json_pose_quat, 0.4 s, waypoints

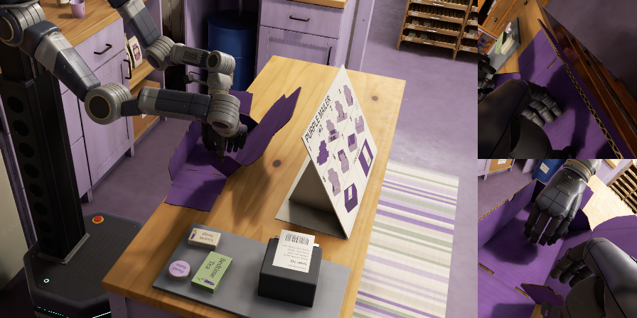R 597 -122 988, -4 2 -100, -14 99 3, 33, tips 15 23 124, 21 70 125, 4 72 125, -13 72 122, -28 75 110. L 518 16 918, 17 0 -99, -6 100 -1, 42, tips 16 -18 124, 21 -76 125, 4 -75 125, -12 -76 122, -27 -78 109. Base. Camera 983 -1215 1810, -24 77 -59, 94 33 4
{"right": {"position": [0.597, -0.122, 0.988], "rotation": [0.017, 0.068, -0.997, -0.012], "gripper": 0.033, "thumb": [0.015, 0.023, 0.124], "index": [0.021, 0.070, 0.125], "middle": [0.004, 0.072, 0.125], "ring": [-0.013, 0.072, 0.122], "little": [-0.028, 0.075, 0.110]}, "left": {"position": [0.518, 0.016, 0.918], "rotation": [0.085, -0.032, 0.996, -0.005], "gripper": 0.042, "thumb": [0.016, -0.018, 0.124], "index": [0.021, -0.076, 0.125], "middle": [0.004, -0.075, 0.125], "ring": [-0.012, -0.076, 0.122], "little": [-0.027, -0.078, 0.109]}, "base": [0.000, 0.000, 0.000]}

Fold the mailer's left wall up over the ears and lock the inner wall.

{"right": {"position": [0.596, -0.121, 0.963], "rotation": [0.017, 0.069, -0.997, -0.012], "thumb": [0.015, 0.022, 0.124], "index": [0.021, 0.071, 0.125], "little": [-0.028, 0.074, 0.109]}, "left": {"position": [0.515, 0.016, 0.906], "rotation": [0.077, -0.033, 0.996, -0.009], "gripper": 0.026, "thumb": [0.016, -0.024, 0.124], "index": [0.021, -0.073, 0.125], "middle": [0.004, -0.074, 0.124], "little": [-0.028, -0.079, 0.109]}}
